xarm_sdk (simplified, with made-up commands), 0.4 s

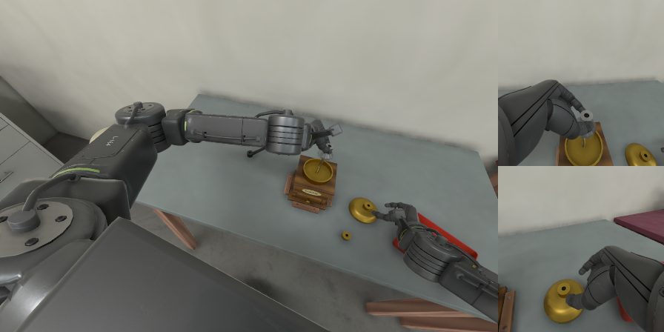R 504 -208 74, 39 51 -77, 79 -61 0, 24, tips 12 14 105, 12 65 105, 5 36 62, -9 34 56, -18 33 50. L 522 0 226, 21 -62 -75, -95 -32 0, 8, tips 13 -25 104, 13 -52 105, 6 -38 53, -9 -36 47, -19 -35 43. Base. Camera 119 30 625, 53 25 -81, 43 -90 0
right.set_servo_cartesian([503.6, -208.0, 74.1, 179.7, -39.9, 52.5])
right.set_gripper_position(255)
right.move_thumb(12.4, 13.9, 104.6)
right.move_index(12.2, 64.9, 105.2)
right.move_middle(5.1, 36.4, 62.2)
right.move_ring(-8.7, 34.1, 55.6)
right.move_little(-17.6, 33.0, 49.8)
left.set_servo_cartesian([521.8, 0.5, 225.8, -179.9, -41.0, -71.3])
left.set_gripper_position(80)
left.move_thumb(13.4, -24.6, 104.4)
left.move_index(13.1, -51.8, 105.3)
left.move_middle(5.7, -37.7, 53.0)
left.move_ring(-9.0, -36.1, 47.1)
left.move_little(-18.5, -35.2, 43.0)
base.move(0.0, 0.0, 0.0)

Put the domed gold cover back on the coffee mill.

right.set_servo_cartesian([517.9, -189.4, 47.5, 179.7, -39.9, 52.4])
right.set_gripper_position(246)
right.move_thumb(12.5, 15.4, 104.6)
right.move_index(12.2, 63.5, 105.2)
right.move_middle(4.8, 36.6, 61.9)
right.move_ring(-8.8, 34.1, 55.5)
right.move_little(-17.5, 33.2, 49.4)
left.set_servo_cartesian([522.2, 2.0, 216.4, -178.9, -42.5, -71.9])
left.set_gripper_position(0)
left.move_thumb(14.7, -36.4, 101.2)
left.move_index(14.8, -40.6, 101.4)
left.move_middle(5.7, -37.7, 52.9)
left.move_ring(-9.1, -36.4, 47.0)
left.move_little(-18.2, -35.2, 43.0)
